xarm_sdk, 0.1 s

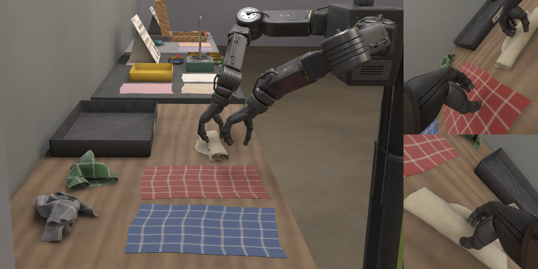R 505 -49 41, -26 -1 -97, 97 3 -26, 36, tips 12 15 105, 18 64 106, 3 63 106, -11 64 102, -23 65 92. L 449 201 101, 0 0 -100, -96 26 0, 30, tips 13 -18 105, 17 -61 105, 3 -60 105, -11 -61 102, -23 -62 91. Base. Camera 617 1782 570, -4 -96 -27, -100 3 1
right.set_servo_cartesian([505.3, -48.5, 41.3, -165.1, 0.0, 91.9])
right.set_gripper_position(375)
right.move_thumb(12.4, 15.3, 104.7)
right.move_index(17.6, 63.5, 105.7)
right.move_middle(3.4, 63.4, 105.8)
right.move_ring(-10.7, 63.7, 102.0)
right.move_little(-22.8, 65.1, 91.8)
left.set_servo_cartesian([449.2, 200.9, 101.4, 179.9, -0.1, -105.4])
left.set_gripper_position(314)
left.move_thumb(12.9, -18.0, 104.7)
left.move_index(17.3, -60.6, 105.0)
left.move_middle(3.3, -60.3, 105.1)
left.move_ring(-10.7, -60.9, 102.4)
left.move_little(-23.5, -62.1, 91.5)
base.move(0.0, 0.0, 0.0)

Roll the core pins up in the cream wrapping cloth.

right.set_servo_cartesian([503.3, -48.6, 46.7, -165.1, 0.0, 91.9])
right.set_gripper_position(374)
right.move_thumb(12.3, 15.9, 104.2)
right.move_index(17.6, 63.4, 105.7)
right.move_middle(3.4, 63.8, 105.9)
right.move_ring(-10.6, 63.3, 102.0)
right.move_little(-22.9, 64.7, 91.7)
left.set_servo_cartesian([449.4, 200.8, 101.3, 179.9, -0.1, -105.4])
left.set_gripper_position(309)
left.move_thumb(12.6, -18.4, 104.3)
left.move_middle(3.3, -60.4, 105.0)
left.move_ring(-10.7, -61.0, 102.4)
left.move_little(-23.5, -61.4, 91.5)
base.move(0.2, 0.1, 0.0)
